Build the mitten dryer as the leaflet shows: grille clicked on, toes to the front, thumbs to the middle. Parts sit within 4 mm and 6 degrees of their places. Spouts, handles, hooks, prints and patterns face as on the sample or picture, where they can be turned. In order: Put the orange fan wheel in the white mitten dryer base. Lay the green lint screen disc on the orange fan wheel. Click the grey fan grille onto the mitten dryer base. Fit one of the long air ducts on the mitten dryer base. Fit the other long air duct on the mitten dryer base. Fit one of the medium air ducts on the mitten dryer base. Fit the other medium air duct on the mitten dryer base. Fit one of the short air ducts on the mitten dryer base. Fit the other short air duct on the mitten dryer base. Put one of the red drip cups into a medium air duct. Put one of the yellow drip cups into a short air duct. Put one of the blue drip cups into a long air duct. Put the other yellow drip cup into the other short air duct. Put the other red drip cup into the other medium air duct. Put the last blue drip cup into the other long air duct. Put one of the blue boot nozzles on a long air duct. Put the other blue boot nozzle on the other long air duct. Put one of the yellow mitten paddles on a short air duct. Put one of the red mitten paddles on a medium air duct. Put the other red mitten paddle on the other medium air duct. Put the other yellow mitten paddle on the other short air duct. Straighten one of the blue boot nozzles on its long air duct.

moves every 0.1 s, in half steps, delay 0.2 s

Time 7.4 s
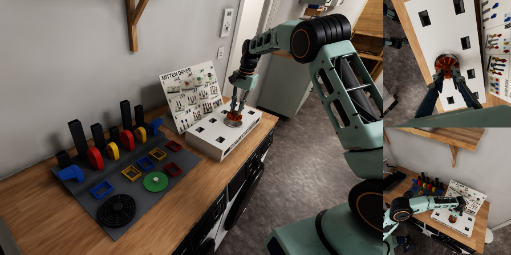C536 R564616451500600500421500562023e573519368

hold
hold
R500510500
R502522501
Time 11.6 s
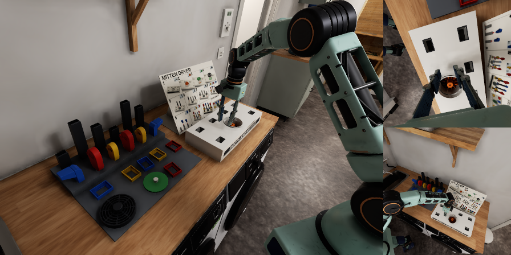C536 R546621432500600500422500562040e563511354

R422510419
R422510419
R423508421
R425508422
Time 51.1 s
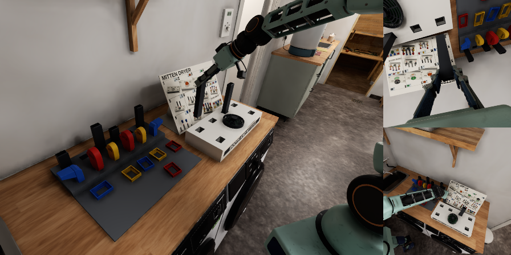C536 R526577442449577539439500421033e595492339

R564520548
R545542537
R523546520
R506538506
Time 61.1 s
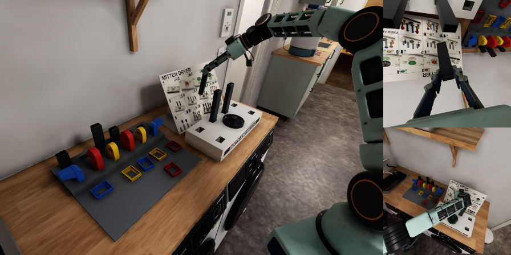C536 R529576469434571524466500406033e603515370

R586530568499526495500
R592528562499522495500
R594526556499518495500
R597522551499516495500
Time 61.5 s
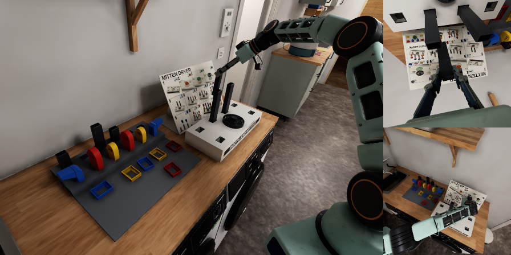C536 R548582484443574534448499415033e605521375

R596524546499512497500
R581538535499508497500
R562552524
R530552512500502500500
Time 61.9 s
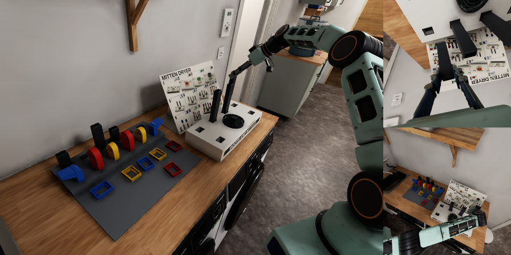C536 R569588494449577539439500420033e610530380

R510540503500502500500
R500522500
hold
hold
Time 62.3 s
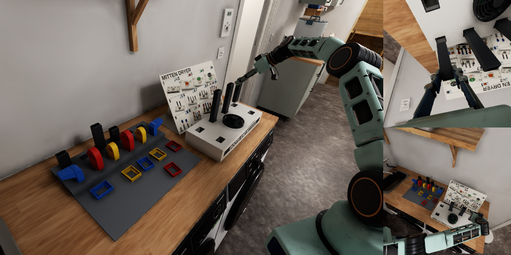C536 R575598496450577539438500421033e613534382

hold
R499508497
R501516498
R501518498
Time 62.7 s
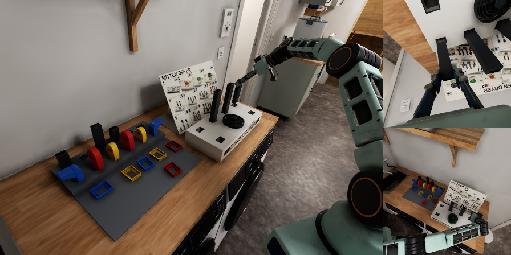C536 R575599496450577539438500421033e613534382

R501518498
R500518500
R500518500
R500520500
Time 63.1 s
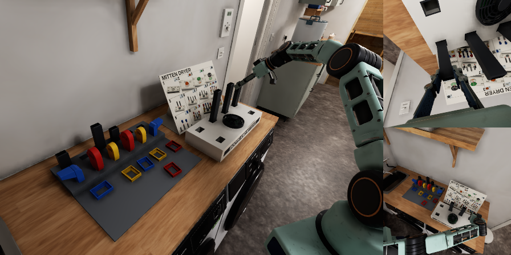C536 R575603496450577539438500421033e613535382

R500524500
R500524500498500499500
hold
hold
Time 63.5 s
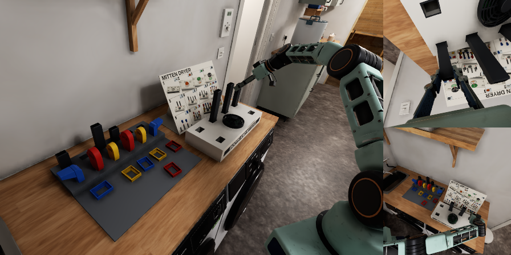C536 R575605496450577540438500421033e614535382

hold
R499524502
R499534502
R499540502
R499538502
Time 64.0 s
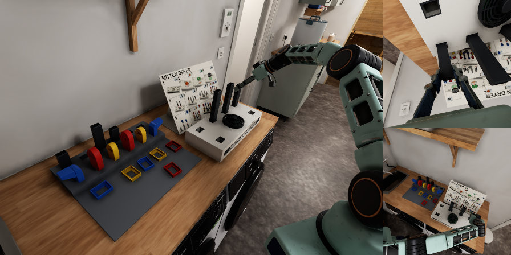C536 R575606496450577540438500421033e614536383

R500530500
R500524500
R500514500
R500504500498500499512
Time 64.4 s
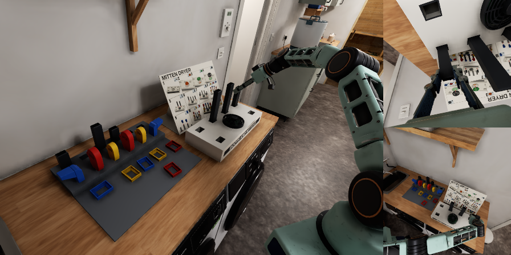C536 R575609496449577540438500421033e614537383

R500502500
hold
hold
R500498500
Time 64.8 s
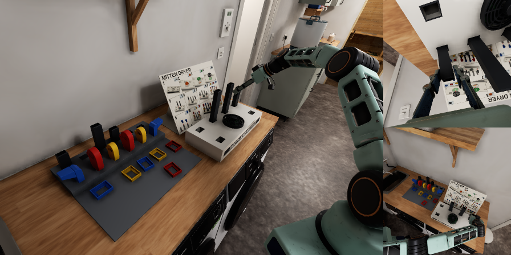C536 R575609496450577539438500421045e614537383

hold
hold
R504484498
R508468493500500500507
R516448488
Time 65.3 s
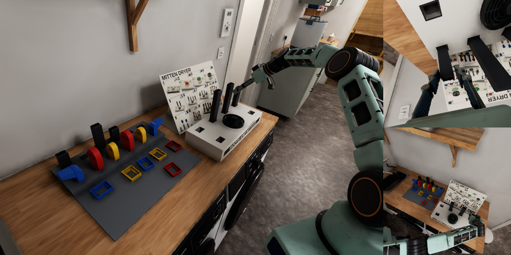C536 R575608496450577539438500421045e614536383

R518434485
R512418475
R499414462
R471424449
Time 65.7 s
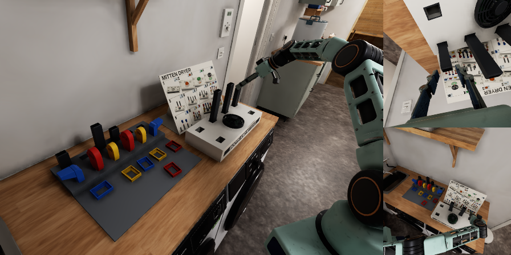C536 R578596493450577539438500421052e615527378

R444442440
R421468436
R413490439
R409502441
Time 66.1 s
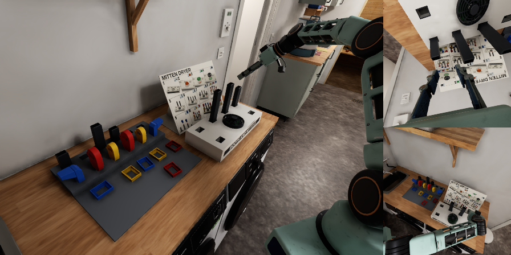C536 R570581482450577540438500422052e612512367

R405504441500498500500
R408504440
R408504440
R407506442
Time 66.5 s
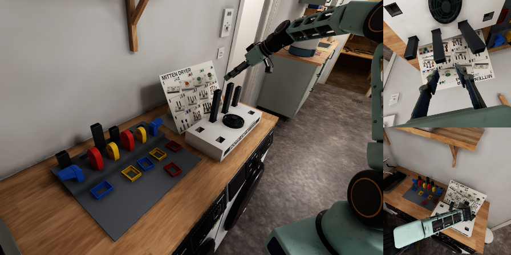C536 R550581469450577540438500421052e605504358

R407506442
R407506442
R408504440
R408504440
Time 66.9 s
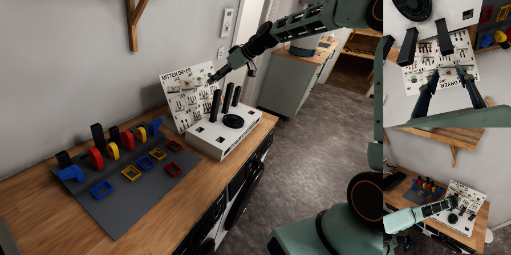C536 R527583455450577540438500421052e596499352

R408504440
R408506443498498499500
R408504443497498498500
R406506439496498495500
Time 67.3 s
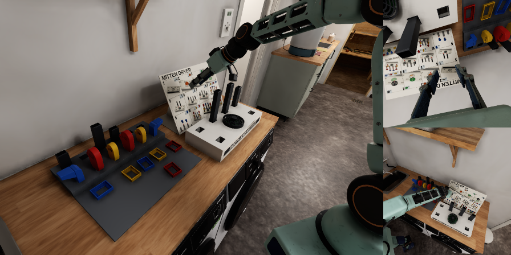C536 R509584444450577539438500421052e587497347

R408506440495500493500
R406506439493500492500
R407506442493500492500
R408506443
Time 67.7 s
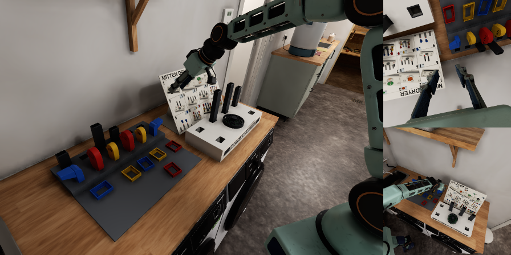C536 R489585431453580536439500421052e574498343

R407504442
R408504440502498501500
R407504442504498505500
R407506442507500508500
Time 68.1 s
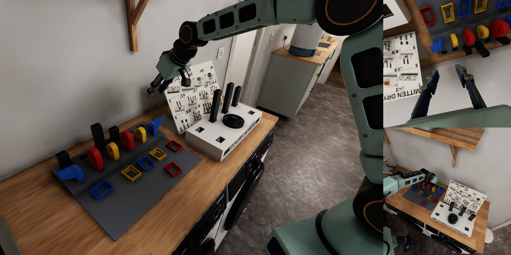C536 R468586419456583534439500421052e561502339

R408506443507500511500
R408508443507500508500
R406516446503500506500
R408534455502498504500
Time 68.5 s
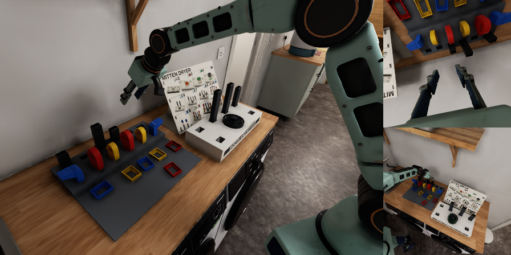C536 R448587407451578538439500420052e550506332

R416550466
R432564482
R448568494
R468558503
